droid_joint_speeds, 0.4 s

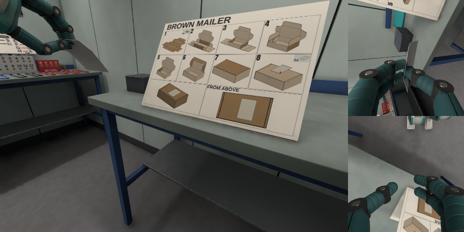R joints 94 81 -49 129 111 -100 -16, 360 -219 176, 0 1 -100, 1 100 1, 26, tips 0 -22 145, 12 21 147, -12 21 147. L joints 72 99 -56 138 29 -49 83, 538 271 188, 89 -15 -42, -42 6 -91, 0, tips 0 5 145, 12 -6 147, -12 -7 146. Torso joints 440. Base. Head 4 22. Camera 198 8 156, 92 6 -38, 6 -100 0

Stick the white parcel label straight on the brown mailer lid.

[0.01, -0.02, 0.00, 0.00, 0.00, -0.01, 0.02, 0.79, 0.000, 0.000, 0.000, 0.000, 0.000, 0.000, 0.000, 0.000, 0.000, -0.01, 0.01, 0.00, 0.00, -0.01, 0.02, 0.01, 1.00, 0.000, 0.000, 0.000, 0.000, 0.000, 0.000, 0.000, 0.000, 0.000, 0.000, -0.026, -0.061, -0.004, 0.00, 0.00]
